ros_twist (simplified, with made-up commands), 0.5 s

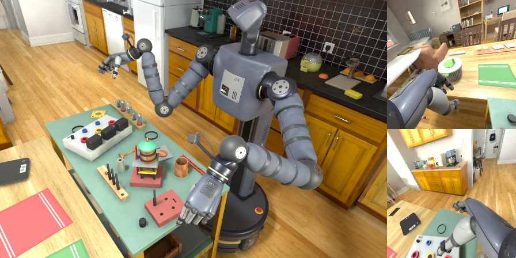R 498 -460 1041, 72 15 -68, 21 -98 0, 96, tips 15 -12 123, 21 106 124, 4 106 125, -13 107 122, -28 104 102. L 644 365 968, 28 -25 -93, -84 -53 -11, 14, tips 15 -26 124, 15 -67 126, 6 -43 74, -10 -40 66, -21 -39 60. Base. Camera 912 701 1547, -53 -63 -57, -79 61 6

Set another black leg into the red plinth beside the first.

right_twist: {linear: {x: 0.000, y: 0.000, z: 0.000}, angular: {x: 0.00, y: 0.00, z: 0.00}}
right_gripper: {position: 0.096}
right_thumb: {thumb_x: 0.000, thumb_y: 0.000, thumb_z: 0.000}
right_index: {index_x: 0.000, index_y: 0.000, index_z: 0.000}
right_middle: {middle_x: 0.000, middle_y: 0.000, middle_z: 0.000}
right_ring: {ring_x: 0.000, ring_y: 0.000, ring_z: 0.000}
right_little: {little_x: 0.000, little_y: 0.000, little_z: 0.000}
left_twist: {linear: {x: 0.029, y: -0.245, z: -0.088}, angular: {x: -0.24, y: 0.04, z: -0.50}}
left_gripper: {position: 0.014}
left_thumb: {thumb_x: 0.000, thumb_y: 0.000, thumb_z: 0.000}
left_index: {index_x: 0.000, index_y: 0.000, index_z: 0.000}
left_middle: {middle_x: 0.000, middle_y: 0.000, middle_z: 0.000}
left_ring: {ring_x: 0.000, ring_y: 0.000, ring_z: 0.000}
left_little: {little_x: 0.000, little_y: 0.000, little_z: 0.000}
cmd_vel: {linear: {x: 0.000, y: 0.000}, angular: {z: 0.000}}
